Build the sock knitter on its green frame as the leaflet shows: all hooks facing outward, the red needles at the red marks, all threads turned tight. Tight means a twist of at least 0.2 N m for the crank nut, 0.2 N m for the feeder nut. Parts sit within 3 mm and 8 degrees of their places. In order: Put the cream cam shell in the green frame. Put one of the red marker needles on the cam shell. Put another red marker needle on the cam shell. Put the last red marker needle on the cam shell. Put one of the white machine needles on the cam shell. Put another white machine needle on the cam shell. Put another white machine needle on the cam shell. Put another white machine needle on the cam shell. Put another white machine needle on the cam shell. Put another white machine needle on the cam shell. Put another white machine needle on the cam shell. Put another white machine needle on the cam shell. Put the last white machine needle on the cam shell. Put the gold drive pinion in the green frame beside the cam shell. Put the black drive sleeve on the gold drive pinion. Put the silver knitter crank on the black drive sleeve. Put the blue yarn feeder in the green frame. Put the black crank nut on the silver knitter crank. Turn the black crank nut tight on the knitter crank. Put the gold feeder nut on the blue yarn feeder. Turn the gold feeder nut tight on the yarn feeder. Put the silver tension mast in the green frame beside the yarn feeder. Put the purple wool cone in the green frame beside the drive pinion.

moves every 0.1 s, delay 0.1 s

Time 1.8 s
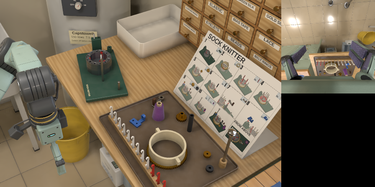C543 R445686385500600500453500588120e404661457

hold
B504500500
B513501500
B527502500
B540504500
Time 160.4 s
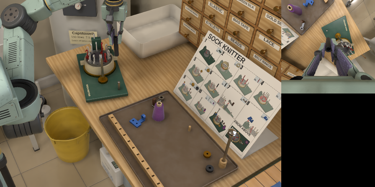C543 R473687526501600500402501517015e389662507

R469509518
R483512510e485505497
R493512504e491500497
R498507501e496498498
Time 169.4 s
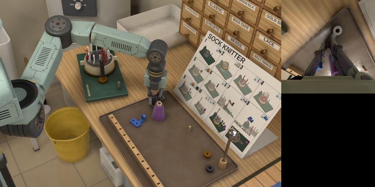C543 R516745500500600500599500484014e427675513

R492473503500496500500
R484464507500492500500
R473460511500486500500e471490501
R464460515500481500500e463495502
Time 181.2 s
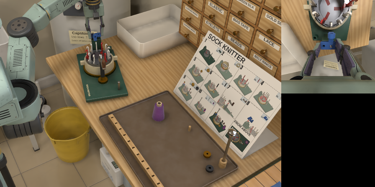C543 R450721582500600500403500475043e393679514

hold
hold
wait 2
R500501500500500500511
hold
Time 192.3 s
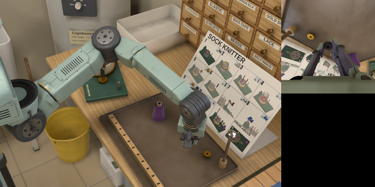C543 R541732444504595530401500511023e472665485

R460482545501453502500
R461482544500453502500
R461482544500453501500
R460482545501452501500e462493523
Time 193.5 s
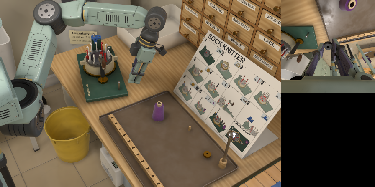C543 R491709500472595487541499409023e418656507

R463482543500454501500e455502503
R464483543500454501500e457506502
R463483544501453501500e458508500
R465486542501456501500e462513501
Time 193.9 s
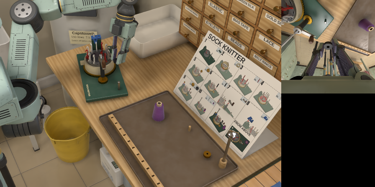C543 R476701518486595472590500456023e399658508

R465492542501457501500e464512499
R472504534500464501500
R479513525500473500500
R489517514500485500500
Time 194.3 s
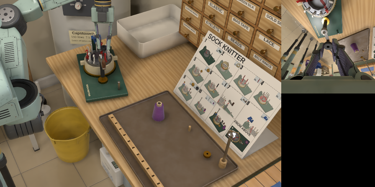C543 R463701533502595469600500508023e386662507

R494516507501493500500
R498509502
hold
hold
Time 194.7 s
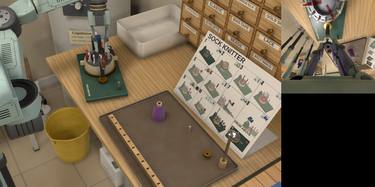C543 R462705535504595470599500514023e383663507

R500501499
R500503499
R499506499500499500500
R499507499
R499507499
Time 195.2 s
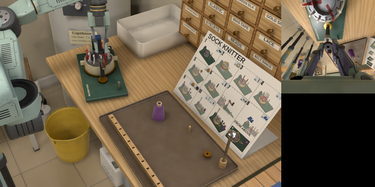C543 R461707534504595470599500515023e382664507

R500505499
R500504500
hold
hold
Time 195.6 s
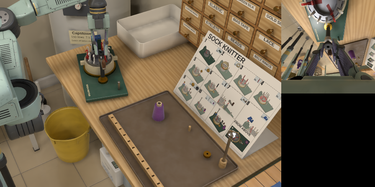C543 R461709534504595470599500515023e382665507

R500502500
R500504500
R500505500
R500504500
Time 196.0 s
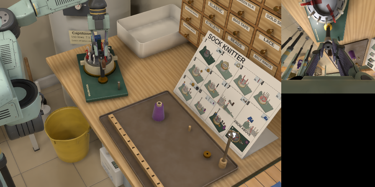C543 R461710534504595470599501515023e382665507

hold
hold
R501501500500500500510
hold
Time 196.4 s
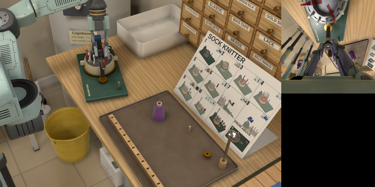C543 R461711534504595470599500515025e382665507

hold
hold
hold
R500500499504500501500
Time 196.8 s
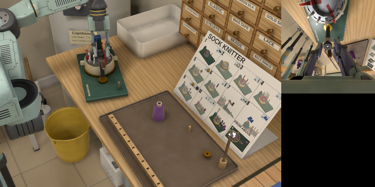C543 R461711534504595470599500515033e382666507

R500500499509500501500
R500501498515501502500e491498496
R500501498518500503500e490500496
R500501498516500502500
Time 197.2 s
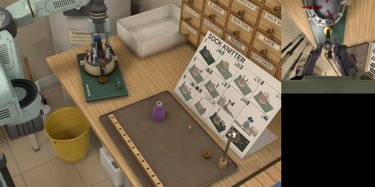C543 R461711533501599489599501515033e379664505

R500500499511500501500e493498496
R500500499506500501500
hold
hold
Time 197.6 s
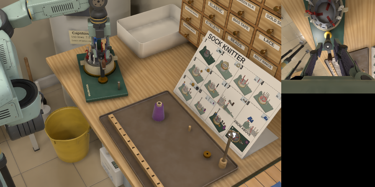C543 R461711533500600500599501515033e377663504

R500500500500482500500e500503501
R500500500500463500500e501506503
R500501500500455500500
R500500500500455500500e500499500
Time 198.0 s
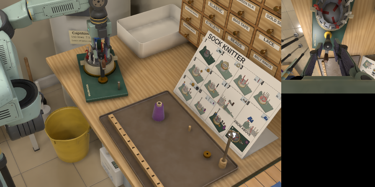C543 R461711533500600499584500554033e377664504

R500500500500455500500e500502501
R500500500500459500467
R500500500500473500500
R500500500
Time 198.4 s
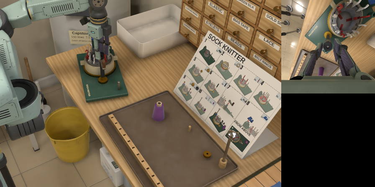C543 R461711533500600499542500591029e377662503

R500500500500498500500
R500500501
hold
hold
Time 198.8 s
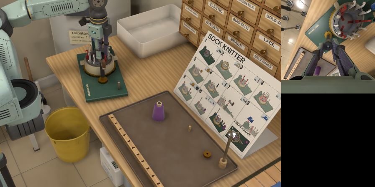C543 R461711533500600499540501591023e377662503

hold
R500500501501504500500
R500500501501524500500
R500500501500545500500
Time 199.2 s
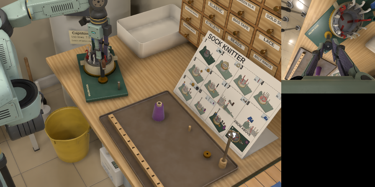C543 R461711533500600499546501589023e377662503

R500500501500554500500e501521509
R500500501500556500500
R500500501500558500500
R501500501500557499500e500504502
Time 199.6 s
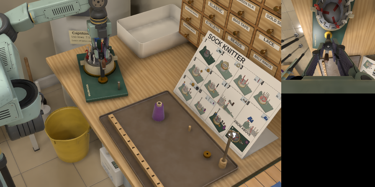C543 R461711533499600500598501520023e377671507

R501500501500557500500
R501500501500557500500e500499500
R501500501500556499500e500498499
R501500501500558500500
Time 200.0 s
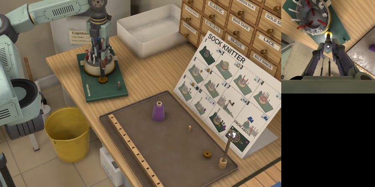C543 R461711533499600500581501441023e377671507

R501500501500557500500e500500500
R501500501500557499500
R501500501500557499500e500498499
R501500500499557500500e500497499
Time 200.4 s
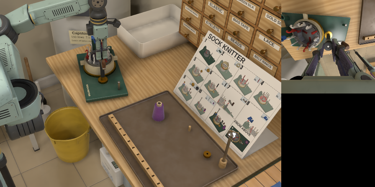C543 R461712533499600500511500401023e377672507

R501500500500557500500e500500500
R501500500500558500500e500499500
R501500500499558500500
R501500500499557500500e500501500
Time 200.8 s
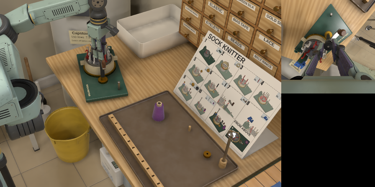C543 R461712533500600501433500426023e377672508

R501500500499556500500e500498499
R501500500500556500500e500500500
R500500500500556500500e499498499
R500500500499556500500
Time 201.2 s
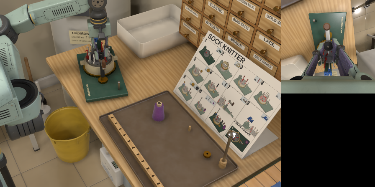C543 R461712533500600500400500498023e377671507

R500500500500557500500e500497499
R500500500500556500500e500497499
R500500500500556500500
R500500500500552500500
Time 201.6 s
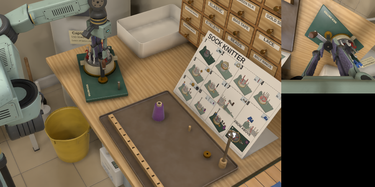C543 R461712533500600500432500574023e377673508

R500500500500533500500
hold
R500500501500502500500
hold
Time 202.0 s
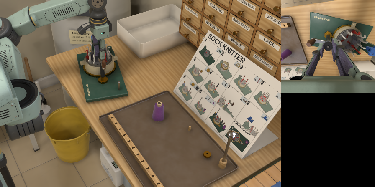C543 R461712533500600500457500590023e378675509

hold
R500500501500500500510
hold
hold
hold
